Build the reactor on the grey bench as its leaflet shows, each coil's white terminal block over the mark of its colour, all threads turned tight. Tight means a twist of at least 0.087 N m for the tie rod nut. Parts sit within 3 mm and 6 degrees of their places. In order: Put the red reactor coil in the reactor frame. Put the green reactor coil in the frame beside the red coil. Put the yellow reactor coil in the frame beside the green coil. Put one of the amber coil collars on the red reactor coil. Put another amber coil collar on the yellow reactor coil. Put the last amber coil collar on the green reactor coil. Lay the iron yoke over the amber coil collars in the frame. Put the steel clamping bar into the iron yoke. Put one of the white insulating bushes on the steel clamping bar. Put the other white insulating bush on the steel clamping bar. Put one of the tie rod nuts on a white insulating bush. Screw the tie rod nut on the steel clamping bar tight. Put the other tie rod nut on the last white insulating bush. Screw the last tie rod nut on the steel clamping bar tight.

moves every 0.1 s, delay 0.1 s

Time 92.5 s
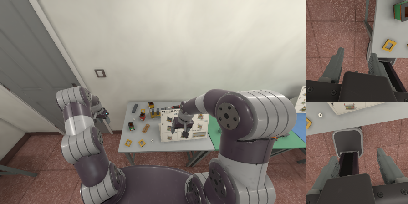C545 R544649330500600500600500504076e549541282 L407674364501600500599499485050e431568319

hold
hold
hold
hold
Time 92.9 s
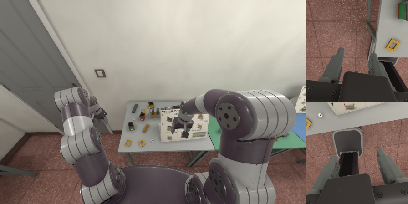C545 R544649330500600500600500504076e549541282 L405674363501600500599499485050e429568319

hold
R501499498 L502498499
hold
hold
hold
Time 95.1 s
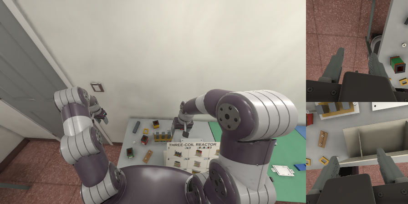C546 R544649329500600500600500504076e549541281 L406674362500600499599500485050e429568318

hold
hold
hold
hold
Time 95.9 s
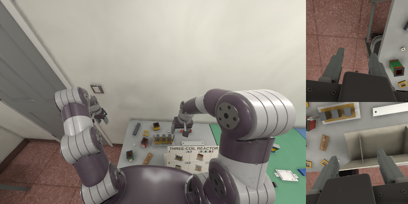C546 R544649330500600500600500504076e549541282 L406674363500600499599500485050e429568318

R495509506500499500500
R489520517500498500500
R484530527500497500500
R481534532501496500500
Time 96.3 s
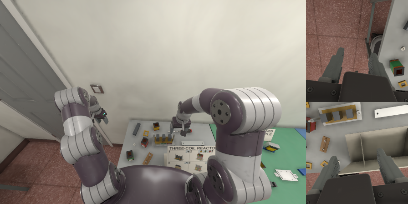C545 R542652334500600500600500505076e548544289 L405673364500600500599500485050e429568320

R479536533501496501500
R479536532501496501500
R479536532501496501500
R479537533501496501500
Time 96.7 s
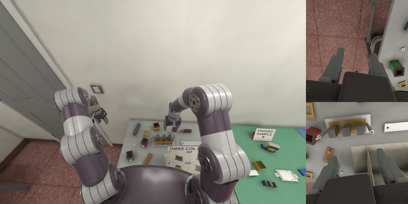C546 R533669349500600499599500511076e540559309 L406673363500600500599500485050e429568318

R479537534501496501500
R480537534502496500500
R479537533502496500500
R479537533502496501500
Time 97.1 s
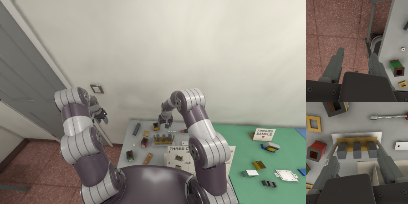C546 R525683361500600499599500516076e536571320 L406673363500600500599500485050e429568318

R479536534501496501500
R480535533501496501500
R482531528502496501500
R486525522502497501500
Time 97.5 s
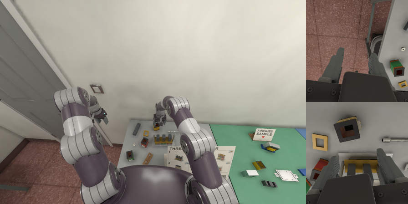C546 R515700377500600499597500522076e529596330 L406673363500600500599500485050e429568318

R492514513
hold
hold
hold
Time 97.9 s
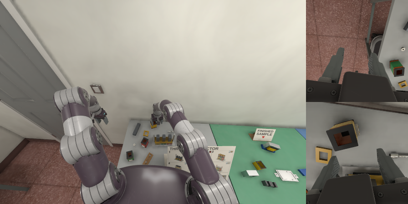C546 R512705382500600500597500524076e528602332 L406673363500600500599500485050e429568318

hold
R496499492500495500500
R490499484500489500500
R485499476500484500500
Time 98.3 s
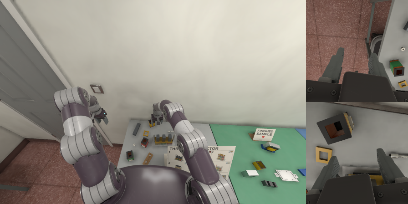C546 R512705381500600500596500527076e528601331 L406673363500600500599500485050e429568318

R482499472500482500500
R481499470500480500500
R481499471500481500500
R481499471500481500500
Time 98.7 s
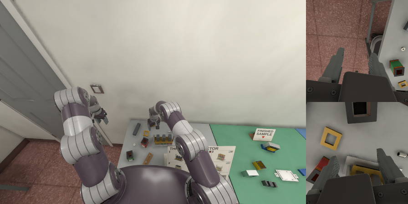C546 R504705370500600500587500550076e522596328 L406673363500600500599500485050e429568318

R481498471500480500500
R482499470499480500500
R481499470499480500500
R481499471500481500500 L501499499
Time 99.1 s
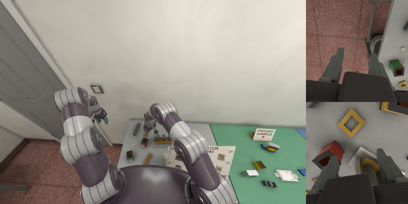C546 R496705359500600501569499573076e516591322 L406673363500600500599500485050e430568318

R482499472500481500500
R484499474500483500500
R487499479499486500500
R493499487499492500500
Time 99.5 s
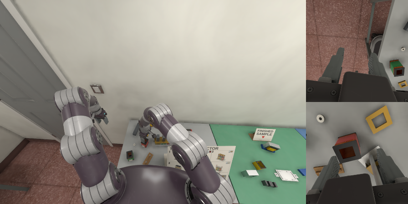C546 R488705348500600501547499588076e510589317 L406674363500600500599500485050e430568319

R498499495
R501499499500500501500
hold
hold
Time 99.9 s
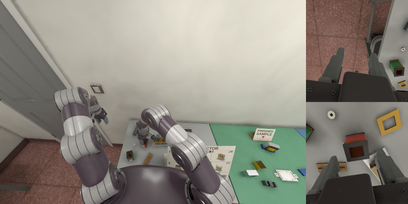C546 R486705345500600500541500591076e508588315 L406674363500600500599500485050e430568319

R500513499
R500526499500501500500
R501531498
R501525499
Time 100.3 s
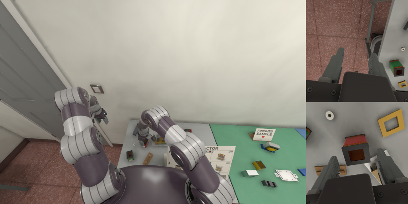C545 R486712345500600500541500591076e507596317 L406673363500600500599500485050e430568319

R501516499
R501506499
hold
hold
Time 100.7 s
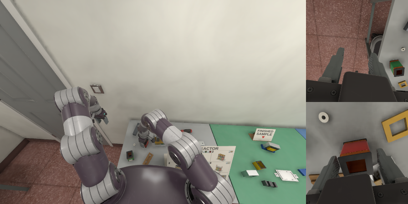C546 R486718344500600500541500591076e506599317 L406674363500600500599500485050e430568318

R500499499500500500460
R500499499500500500460
R501499499500500500460
R502501499500500500460
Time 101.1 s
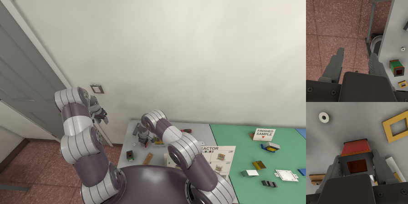C545 R486717345500600500541500591053e506599317 L406673363500600500599500485050e430568319

R502500499500500500490
R502500499500500500490
R501500499500500500490
hold
R501500499
hold
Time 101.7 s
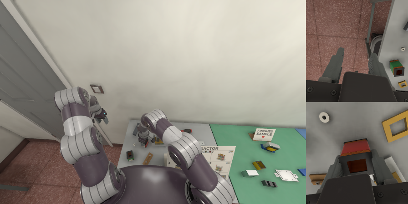C545 R486717344500600500541500591054e506599318 L406673363500600500599500485050e430568319

hold
R503491498500499500500
R505481495500498500500
R511468489500495500500
R518458481500492500500
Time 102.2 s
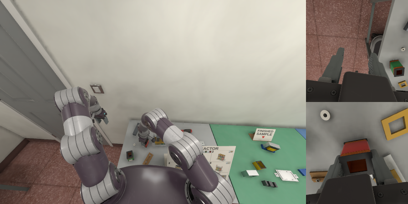C546 R487715343500600500540500592054e507596316 L406674363500600500599500485050e430568318

R524455478500490500500
R527456480500490500500
R533461487500491499500
R539464494499493499500
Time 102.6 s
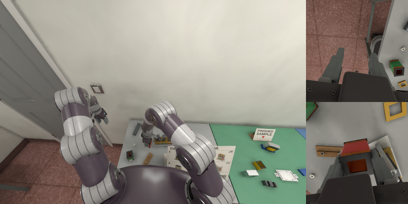C545 R497696335500600501527499596054e516574310 L406673363500600500599499485050e430568319

R545471502499494500500
R547477509500496500500
R547481514500495499500
R547480519500494499500
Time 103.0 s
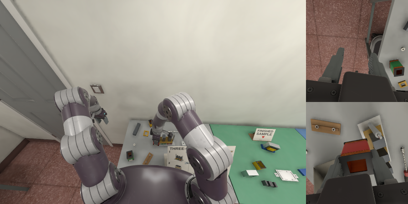C546 R515685337499600500519500598054e529565310 L406673363500600500599499485050e429568319

R544480523500491499500
R542481525501489499500
R537484522501489500500
R531487517501491500500
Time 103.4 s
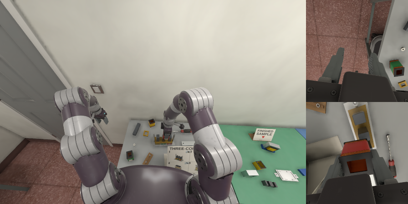C546 R530679345500600500508500600054e538562311 L406673363500600500599500485050e429568319

R518492508
R507496503501498499500
hold
hold
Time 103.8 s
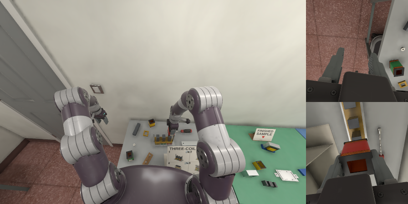C546 R538676349500600500499500600054e543561311 L405673363500600500599500485050e429568318

hold
hold
hold
R502497499
hold
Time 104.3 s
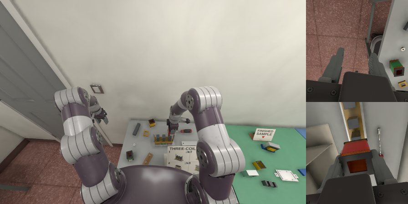C546 R538676350500600500499500600054e544561311 L405673363500600500599500485050e429568318

R501498499
hold
hold
R501511499
R501524499
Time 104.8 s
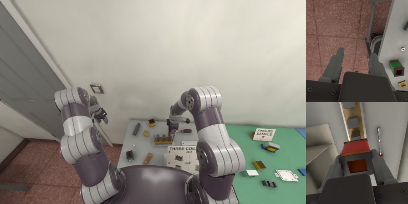C546 R538677350500600501499499600054e544561311 L405673363500600500599500485050e429568318

R501531499
R501529499
R501522499
R501515498
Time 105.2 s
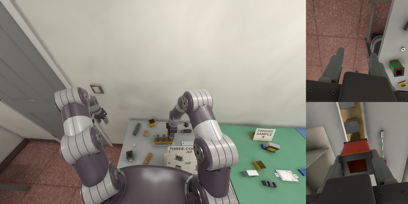C546 R538690350500600500499500600054e543569317 L405674363500600500599500485050e429568318

R501515498
R501522499
R501527500
R501527500
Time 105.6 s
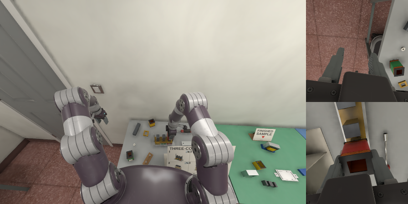C546 R539700350500600500499500600054e542578323 L405673363500600500599500485050e429568319

R501523499
R500515499
R500510499500500500500
R501506499
